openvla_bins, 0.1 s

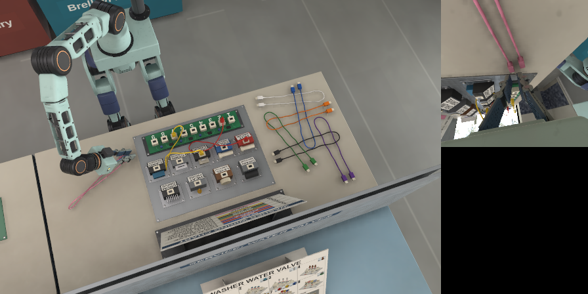R -371 31 1598, 46 -11 88, -66 -71 26, 16. Base. Camera 1550, 3 -37 -93

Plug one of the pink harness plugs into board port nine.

128 129 130 128 128 128 30 128 128 128
